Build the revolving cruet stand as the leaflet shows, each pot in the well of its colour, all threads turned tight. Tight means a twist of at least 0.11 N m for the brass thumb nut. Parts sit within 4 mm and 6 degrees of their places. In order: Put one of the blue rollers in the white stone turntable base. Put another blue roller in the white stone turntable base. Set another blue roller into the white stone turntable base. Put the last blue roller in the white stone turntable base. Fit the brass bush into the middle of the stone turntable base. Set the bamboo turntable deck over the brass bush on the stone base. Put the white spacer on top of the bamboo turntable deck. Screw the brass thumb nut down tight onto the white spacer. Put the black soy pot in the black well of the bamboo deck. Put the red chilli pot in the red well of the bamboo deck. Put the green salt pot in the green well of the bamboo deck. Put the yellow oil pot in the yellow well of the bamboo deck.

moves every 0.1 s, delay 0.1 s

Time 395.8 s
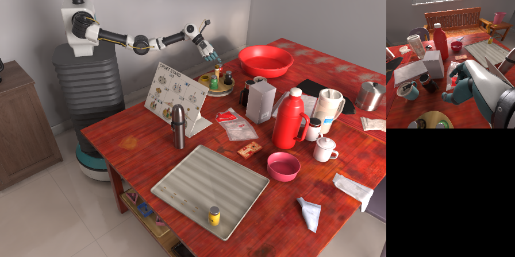C539 R536703654562577517525501403031t515515625i516579626m506543574r490540566l479539560e423690672

B484482500
R499498502 B492490500
hold
hold
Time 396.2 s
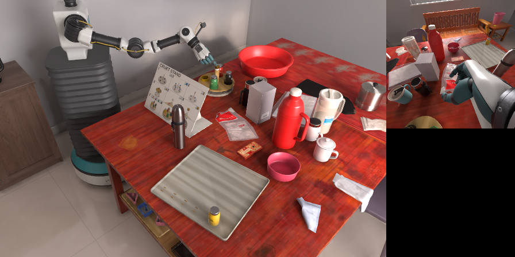C539 R531703644562577517525501403031t515515625i516579626m506543574r490540566l479539560e418690664

hold
hold
hold
hold
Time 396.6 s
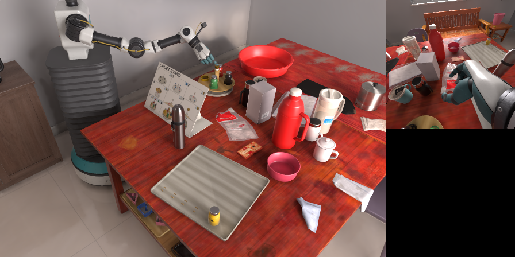C539 R532703646562577516525500403031t515515625i516579626m506543574r490540566l479539560e418690663

hold
hold
hold
R498498501 B499499500
